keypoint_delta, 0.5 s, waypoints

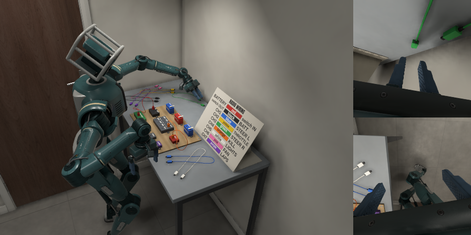R -145 903 935, -1 100 1, -76 0 -65, 110. L 157 1047 1760, 58 66 -48, 64 1 77, 25. Base. Camera 1109, 0 57 82, 100 1 0

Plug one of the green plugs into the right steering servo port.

R500500501500500501502500499 L514537485501503505503503504 B500500500
